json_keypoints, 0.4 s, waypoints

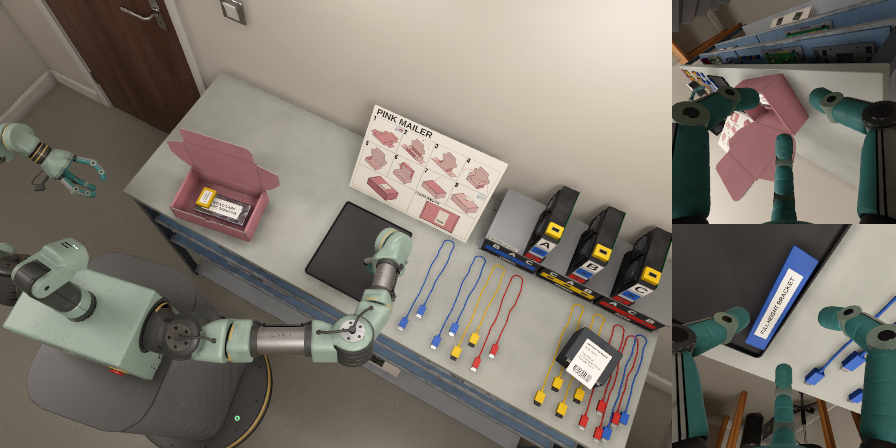R 409 -598 70, -1 0 -100, -19 -98 0, 67, tips 0 -42 146, 36 21 147, -36 21 147. L 393 303 159, -4 -71 -70, 4 70 -71, 50, tips 0 33 147, 28 -16 146, -28 -16 146. Base. Camera -84 -607 1492, 39 13 -91, 30 -95 0
{"right": {"points": [409.9, -597.8, 190.3, 417.1, -555.1, 70.2, 400.2, -640.6, 70.4], "thumb": [0.0, -41.6, 146.4], "index": [36.1, 20.8, 147.0], "middle": [-36.1, 20.5, 146.6]}, "left": {"points": [397.2, 388.7, 242.6, 394.3, 327.6, 133.7, 391.5, 278.8, 183.5], "thumb": [0.0, 33.3, 146.5], "index": [28.3, -16.3, 146.2], "middle": [-28.3, -16.2, 146.2]}, "base": [0.0, 0.0, 0.000]}

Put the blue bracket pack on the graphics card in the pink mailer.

{"right": {"points": [412.0, -591.1, 145.7, 419.7, -547.7, 25.9, 404.3, -633.4, 25.6], "thumb": [0.0, -42.0, 146.4], "index": [35.7, 20.7, 147.0], "middle": [-35.9, 20.3, 146.6]}, "left": {"points": [397.2, 388.7, 242.7, 394.2, 327.7, 133.5, 391.5, 278.5, 183.7], "thumb": [0.0, 33.3, 146.7], "index": [28.5, -16.6, 146.3], "middle": [-28.5, -16.5, 146.3]}}
